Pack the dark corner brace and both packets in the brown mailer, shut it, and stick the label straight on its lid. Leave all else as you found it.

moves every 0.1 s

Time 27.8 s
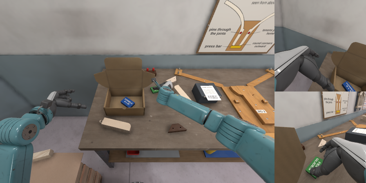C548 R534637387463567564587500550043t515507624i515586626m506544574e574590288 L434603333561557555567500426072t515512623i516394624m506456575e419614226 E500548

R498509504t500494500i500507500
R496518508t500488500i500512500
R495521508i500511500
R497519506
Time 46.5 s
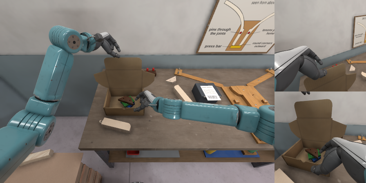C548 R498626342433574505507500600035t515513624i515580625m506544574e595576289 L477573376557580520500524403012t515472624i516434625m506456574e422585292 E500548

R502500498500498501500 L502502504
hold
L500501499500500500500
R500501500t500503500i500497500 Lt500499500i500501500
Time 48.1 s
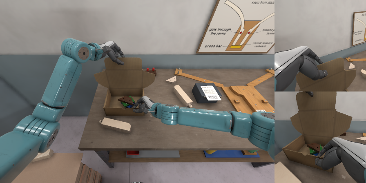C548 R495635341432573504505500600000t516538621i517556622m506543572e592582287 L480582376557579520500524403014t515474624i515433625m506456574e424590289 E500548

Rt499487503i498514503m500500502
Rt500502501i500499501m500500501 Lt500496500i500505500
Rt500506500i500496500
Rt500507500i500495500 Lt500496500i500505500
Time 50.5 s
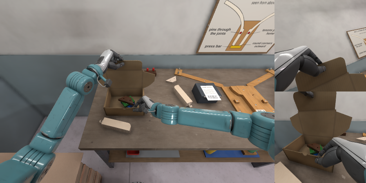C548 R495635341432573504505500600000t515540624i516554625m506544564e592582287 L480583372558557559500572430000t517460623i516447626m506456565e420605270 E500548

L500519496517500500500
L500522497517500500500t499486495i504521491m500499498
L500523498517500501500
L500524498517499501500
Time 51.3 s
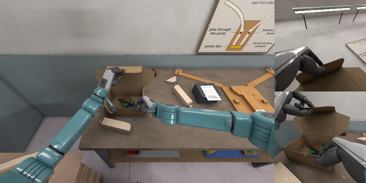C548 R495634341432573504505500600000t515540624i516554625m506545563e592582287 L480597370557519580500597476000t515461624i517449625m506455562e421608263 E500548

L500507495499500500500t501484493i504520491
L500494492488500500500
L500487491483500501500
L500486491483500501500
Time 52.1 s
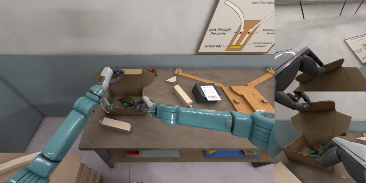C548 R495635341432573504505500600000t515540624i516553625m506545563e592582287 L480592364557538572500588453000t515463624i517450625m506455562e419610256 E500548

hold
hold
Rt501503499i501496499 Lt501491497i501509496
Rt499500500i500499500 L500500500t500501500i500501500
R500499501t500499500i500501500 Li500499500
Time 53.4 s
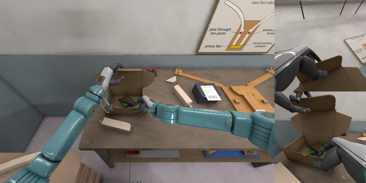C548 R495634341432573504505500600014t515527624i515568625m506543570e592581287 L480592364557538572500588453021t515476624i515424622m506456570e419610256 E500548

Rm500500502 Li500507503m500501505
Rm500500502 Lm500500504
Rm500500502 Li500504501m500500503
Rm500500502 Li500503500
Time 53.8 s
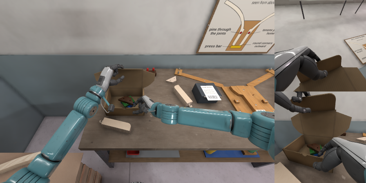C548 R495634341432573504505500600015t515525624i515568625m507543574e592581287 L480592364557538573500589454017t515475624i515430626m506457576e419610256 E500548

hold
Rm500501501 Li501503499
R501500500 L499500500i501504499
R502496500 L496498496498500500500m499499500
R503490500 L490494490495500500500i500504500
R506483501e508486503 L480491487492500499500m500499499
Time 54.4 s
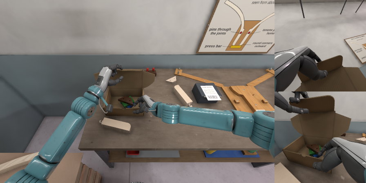C548 R496632341432573504505500600016t515525624i515568625m507544574e593580287 L478591362557541571500587451015t515475624i516433625m506456576e417611254 E500548

R509476503500500501500e512481504 L471491487488500498500i499500500m500500499
R513473508500501502500 L466494493485500496500
R516472513500502503500 L465499503483500494500i500499500
R518471518500503503500 L465502510483500492500i500499500
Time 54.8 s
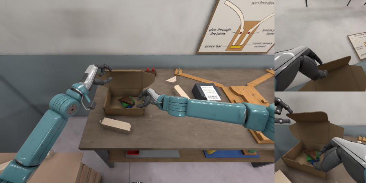C548 R501622344430571505507500600016t515525624i515568625m507544574e598573288 L465589359560551562505575434015t515474624i515432625m506456575e406607252 E500548

R519472520500503504500 L466505511483500492500
R519473520500503504500 L467505511483499492500
R519474520501503504500e511480500 L470504511483499493500
R520475522501503504500e511480500 L473504512483500493500m500500499
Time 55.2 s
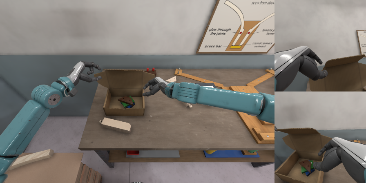C548 R509610353427567509512500599016t515525624i515568625m507544574e604565288 L451592363566558548513555417016t515474624i515432625m506456575e395598256 E500548

R521477523501503504500 L476505512483500493500
R523481524500503505500 L478506512483499492500
R524483525501504505500 L481505511484499492500
R524486526501504505500 L484505511484499493500
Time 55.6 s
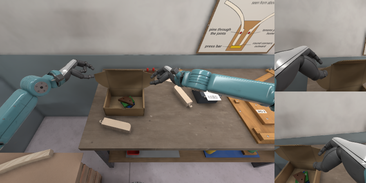C548 R519601363423562513517500599016t515525624i515568625m507544574e607559287 L442594367573560534518531407016t515474624i515432625m506456574e389591262 E500548

R523488527501504505500 L486505511483500493500
R516494526500503504500 L488506514483500493500
R502504522500502502500 L492508518484499493500
R491512516 L500513517489499495500
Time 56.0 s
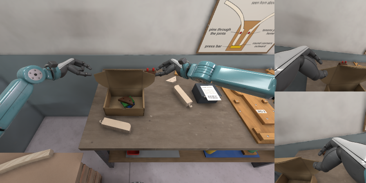C548 R525598374420558517521500598016t515525624i515568625m507544574e606556290 L438596373579558520521505402016t515474624i515432625m506456574e390586270 E500548

R487517508 L510519512495500498500
R488516502 L516521507
R490514500 L515518503
R493509500 L510513501
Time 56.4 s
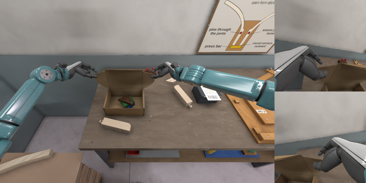C548 R520605376420558517521500598016t515525624i515568625m507544574e601562292 L443604376580557517520500402016t515474624i515432625m506456574e396588274 E500548

L504506500
hold
L500500500
hold
hold
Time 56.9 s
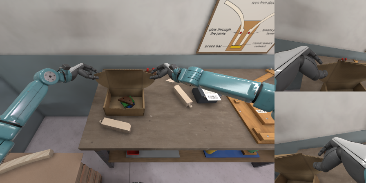C548 R519606376420558517521500598016t515525624i515568625m507544574e600563292 L444606376580557517521500402016t515474624i515432625m506456574e396589273 E500548

Rt500504500i500495500 Lt500496500i500504500
hold
Rt500504500i500495500 Lt500496500i500505500
Rt500504500i500495500 Lt500496500i500505500
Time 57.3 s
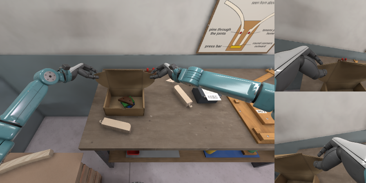C548 R519606376420558517521500598009t515529624i515563626m507544574e600563292 L444606376580557517521500402009t515470624i516436625m506456574e396589273 E500548

Ri500495500 Li500505500
Rt500503500i500495500 Lt499497500i500505500
Rt500504500i501494500 Lt500497500i501505500
Rt500504500i501494500 Lt500497500i501505500
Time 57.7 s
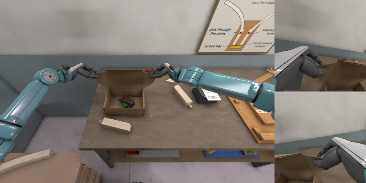C548 R519606376420558517521500598002t515534624i516557626m507544574e600563292 L444606376580557517521500402002t515467624i516442626m506456574e396589273 E500548

Rt500504500i501494500 Lt500496500i501505500
Rt500504500i501495499 Lt500496500i500505500
Rt500504500 Lt500496500i500505499
Rt500501500 Lt500496500i500504499
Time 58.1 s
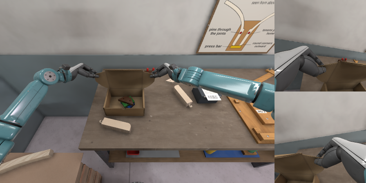C548 R519606376420558517521500598000t515537625i517552625m507544574e600563292 L444606376580557517521500402000t515463624i516447626m506456574e396589273 E500548

Rt500504498i500494498m500500499 Lt499500500i500502500
Rt501509497i502489497m500500497 Lt500495498i501506498m500500499
Rt501512496i502486495 Lt501491497i502512496m500500497
Rm500500497 Lt502488495i503514494
Rt501513496m500500497 Li502513495m500500497
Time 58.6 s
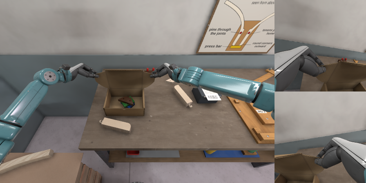C548 R519606376420558517521500598000t515537624i517550625m507544571e600563292 L444606376580557517521500402000t516462624i518449625m506456571e396589273 E500548

Rm500500497 Lt502487496m500500497
R499501498500502500500m500500497 L500500499500497500500t501487496m500500497
R499501496500507500500m500500497 L500500497500493500500m501500497
R499501493500511500500e501520490 L501500495500489500500
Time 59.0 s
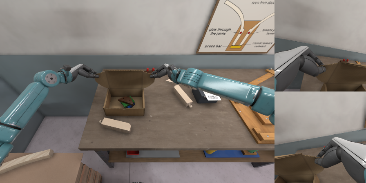C548 R519606375421558522527500596000t515538624i517550625m507544567e600566290 L444606376579558522527500404000t515461624i517449625m506456568e396590272 E500548

R499501491500515500500t502512496m500500497e498523490 L502501493500486500500t502488496m500500497
R499501491500518500500e495524491 L503501492500484500500
R498501491500519500500e491523494 L503501492500483500500m500500497
R497501491500519500500m500501498e487520496 L504501492500482500500
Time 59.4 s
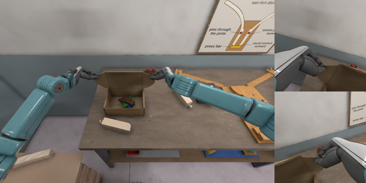C548 R519606372430558541551500586000t514538624i517550625m507544564e598575287 L444606373571558540549500413000t514461624i517448626m506456564e398596266 E500548

R496501490500518500500e484518498 L504501491500482500500
R494501489500518500500e481517501 L505501489500482500500m500499499
R492501488500518501500e477516503 L507501488500482500500
R488501485501517501500e473516503 L512501485500484499500
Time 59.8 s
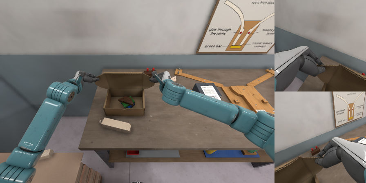C548 R518606368443558558572500570000t514539624i517551626m507545563e591582287 L445606369558557558570501429000t514460623i516448626m507455563e410606260 E500548

R481501482501515500500e469515504 L518501482500486499500
R475501482500512500500e466513506 L524501483499489500500t504490497
R471501486499508500500e466510506 L528502488499493500500
R472502492e470506505 L527501493500497500500e518504500
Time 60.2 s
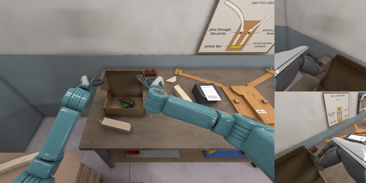C548 R509606362453557567582500557000t516538624i516552626m507545563e579588289 L453606363549557566580500440000t517461624i516447626m507455563e423611256 E500548

R475502497500501500500e476503505 L524501497e505499505
R481501499 L518501500e499497507
Le499498505
Rt496513495i503484494 L508501500t497487495i503516494
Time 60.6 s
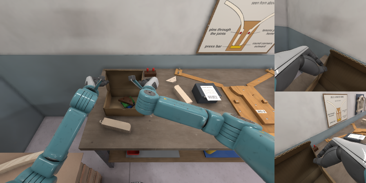C548 R505606362455557568583500555000t520536625i516554626m507545563e572588290 L458606363548557567581501441000t520463625i516446626m507455563e424611257 E500548

hold
hold
hold
R500500500499496500500t497507498i501491497 L500500501499504499500t497493498i501509497
R506498501499494500500t500500501i499500500 L493498501499505500500t500500501i500501500
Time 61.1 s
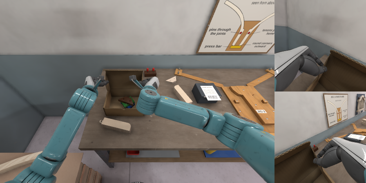C548 R506606362454558567582500557000t519536625i516553626m507545563e573588290 L457606363549557566580500440000t519463625i516446626m507455563e423611257 E500548

R514494501499492499500t500499500i500501500 L485494501499507502500t500501500i500499500
R521491502500491497500t501498500i500502500 L480491502500509504500t501502500i500498500
R525489503502491492500i500502500 L476488504502509508500t500503500i500498500
R526487505504491488500t500497499i499505500e531482499 L475487505504509512500t500503500i499493501e464484503
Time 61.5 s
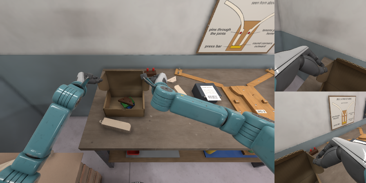C548 R515602363451561562574492566000t520534625i517552626m507545563e584585288 L448602364551561561572508431000t520466625i516447626m507455563e413608258 E500548

R524487506505490486500t498492500i498516501m500499504e529480500 L476487506505510514500t498508500i498486500m500501504
R520488507505490486500t497488500i499516500m500499506e525481499 L480489507505510514500t497512499i499485499m500500506
R513492508504489486500t497489500i499517500m500499504 L488492509504511513500t497511499i500486498m500501504
R505495510503488487500t497495500i500509499m500498505 L496495511504512513500t498506499i500491499m500502505
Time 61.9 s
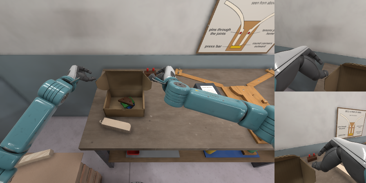C548 R522598366454567559560474576020t517522625i515570627m507544568e595577288 L441598367547567557557526422019t517477624i516431625m507456568e399600260 E500548

R501497511503488487500i500504499m500498504 L500497512504512513500t498502500m500501505
R499497511503488487500 L501498511503511512500m500500505
R499497512503488487500m500501504 L501497511503511512500
R499497511503488488500 L502497511503512513500
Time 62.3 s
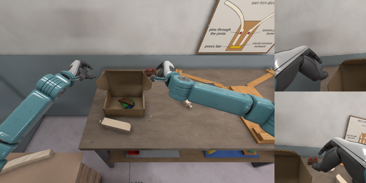C548 R522597371458573554539460583020t516522625i515572625m507542573e597572290 L441597372544572553537540416021t515478625i515428625m507457574e394594264 E500548

R499498511503488488500 L502498511503513513500
R498499510502488487500e502484506 L503499510503512512500
R495501509501488487500e500484507 L504501508502512512500
R493504507500488488500e498486507 L507504506500513512500
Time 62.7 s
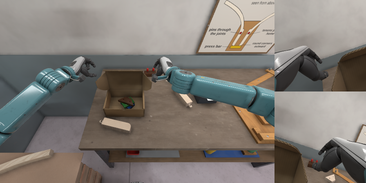C548 R520598374463579549515453587021t516522625i515572625m507543574e598566292 L443598375539579548513547413021t515478625i515428625m507457574e390586269 E500548

R491507505500487488500 L508507505500513512500
R491508504500487488500 L509508504500513512500
R491508504499487488500 L509508504499513512500
R491507505499487488500 L509507504499512512500
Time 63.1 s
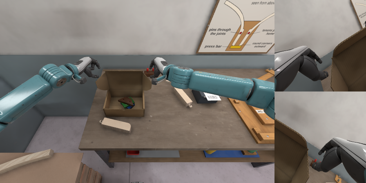C548 R517601376469585542490453588021t516522625i515572625m507543574e596561295 L446601377532585541487546412021t515478625i515428625m507457574e388579275 E500548

R492506504499489490500 L508506504500510510500
R494505503499492492500 L506505503500508508500
R497503501500496496500 L503503501500505504500
hold
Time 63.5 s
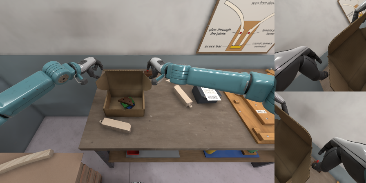C548 R515603377473588539477455586021t516522625i515572625m507543574e593557298 L448603378528588538474545414021t515478625i515428625m507457574e389575279 E500548

hold
R500500500500500500500
R499500500 L501500499
R494501496500499499500 L505501496500501501500
R489502492500498499500 L510502492
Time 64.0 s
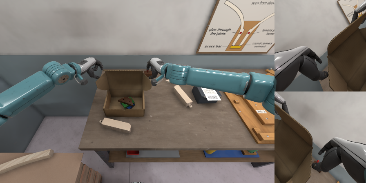C548 R514603376473588538476455586021t516522625i515572625m507543574e593557298 L449603377528588538474545415021t515478625i515428625m507457574e389575278 E500548

R484503488500498499500 L515503487500502501500
R482503486500498499500e493502503 L518504484500502501500
R482505483502498501500t500500499e495507501 L517505482502501499500
R485507481504499502500 L514508480504501498500
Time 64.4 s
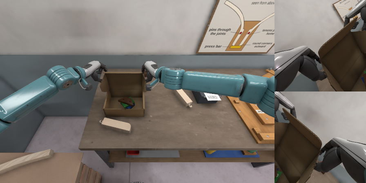C548 R507605371473588539473454585021t514522625i515572625m507543574e591559298 L456605371528588538472546416021t513478624i515428625m507457574e389579276 E500548

R490510478505499503500 L509511478505502497500t502500500
R495513476506498503500t503500500 L504514476506502497500t503500500
R498518476506497502500 L501517476506503497500
R500520478506497501500t504500501 L500519478505503499500t504501500
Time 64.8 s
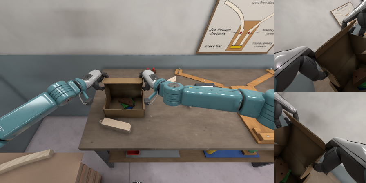C548 R505610361469584545473447580020t513522624i515572625m507543574e593568294 L458609362533583544471553421020t513477624i515428625m507457574e387585267 E500548

R501521481504497499500t504500501 L499521482504503501500t504501500i500501500
R502521485503497498500e504510492 L498522486503503503500
R503518490502496497500i500499500e503504496 L497518491502504504500t502500500
R503513495501495496500t503500500e504501497 L495513495501505504500t500495499i500505499m500500499
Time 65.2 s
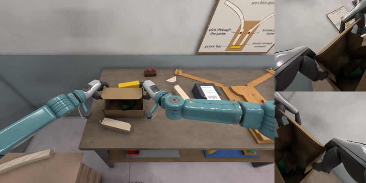C548 R505617355469582548467443576021t515522625i515572625m507543574e595573290 L457617355532582547465556425021t515478624i515428625m507457574e386588260 E500548

R502508498 L489504497t501491498i501509498m500500497
R501503500i500498500 L483494496t501489498i501511498
Rt501500500 L483479493498498498500t500496500i500505499m500500497
Ri500497500 L488466491495495496500t499507502i499494502m500500502
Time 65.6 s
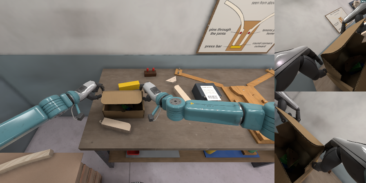C548 R506619354469583547464444575021t517522625i515572626m507543574e596574289 L451615353532583546463555425007t516469622i516436624m507457571e380582258 E500548

Rt499500500 L501457491493492495500t499509502i499492502e490484502
L516455491491490494500
L532465491491490493500m499500502
Rt499500500i500497499 L544479491491490493500
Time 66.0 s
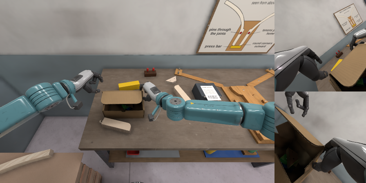C548 R506619354469583547464444575020t517522625i515572626m507543574e596574290 L457598349534585540478548415020t515477624i515429626m506457574e381580262 E500548

L551492492492491494500m500500501
Rt499500500 L553500493494493495500
L553506493495494496500e549526522
L551509494495494496500e550521519
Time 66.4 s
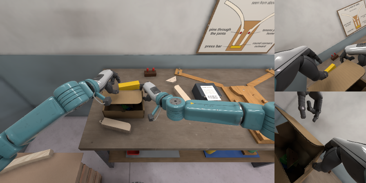C548 R506619354469583547464444575020t516523624i515571625m507543574e596574289 L479597345537586535492541409020t515478624i515428626m506457574e400593272 E500548

L544508495495495497500
L535506496496496498500
L519503498
L506501499
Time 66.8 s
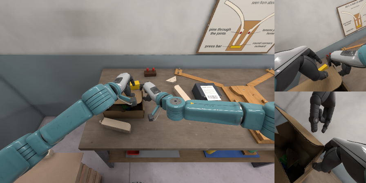C548 R506619354469583547464444575020t516523624i515571625m507543574e596574290 L494599344537587533499536407020t515478624i515428626m506457574e415598277 E500548

hold
hold
L500511501498499499500
Ri500498500 L500522502496498499500
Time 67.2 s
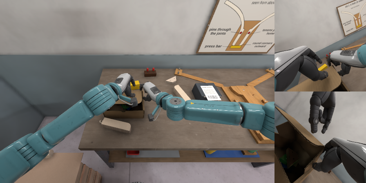C548 R506619354469583547464444575020t516523624i515571625m507543574e596574289 L494601344538587532499535406020t515478624i515428626m506457574e415599276 E500548

L499526502496498500500
R501501502500499499500 L499524502496499500500
R504504511499498499500i500499500 L500516501497499500500
R507508522498498499500i500501500
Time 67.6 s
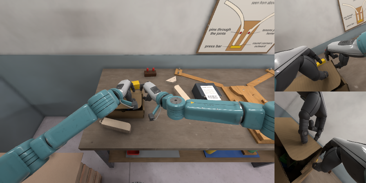C548 R507620356469583546462445575019t516523624i515570625m507543574e596573290 L494610344537589528502529404020t516478624i515428626m506457574e416601274 E500548

R506517531498499499500i500502500 Lt499500500
R505525534498499499500 L500502501501500500500
R502530527 L500503501507500500500
R500530516e481517499 L499505500514500501500e493506485
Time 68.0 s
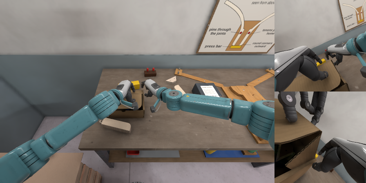C548 R509630369470585543460448575020t515522625i515571625m507543574e590576292 L494611344537588531502533405021t515478624i515428626m506457574e416602272 E500548

R498526504 L500505499518500501500e493508481
R498518497 L500505499519500500500
R499513495 L500506500519500500500
R499506496i501492500 L500506500518500500500t499500500
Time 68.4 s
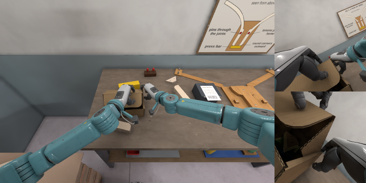C548 R508637370470585544461447575023t515522625i514578626m507543574e586582290 L494612345537577552502556417021t515478624i515428626m506457574e414606264 E500548

Ri501491500 L500506500518500500500
Ri502489500 L500507500519500501500
Ri502487499 L500510497517500501500e506510477
Ri502486499 L500514494515500500500e507509477
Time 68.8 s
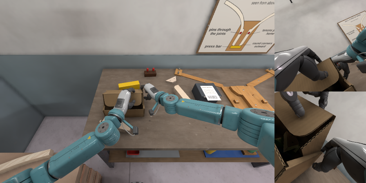C548 R508637370470585544461447575022t515522624i514576626m507543574e586582290 L494614345536562570501575433020t515477624i515428626m506457574e416610254 E500548

Ri502488498 L500516493514500500500e508508478
Ri502489498 L500517493514500501500i500502499e507506484
Ri502490498 L500517493514500501500
L501516494512500500500
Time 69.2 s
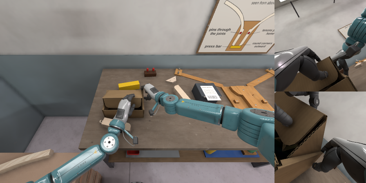C548 R508638370470585544461447575020t515522625i515571625m507543574e586582290 L494620342536547581501586450021t515478624i515427625m506457574e418613247 E500548

L501511495501500499500
R500500498 L501505496490500500500i500503500
R503492499 L500502496484500500500
R507482501i500494499 L500502496483500499500
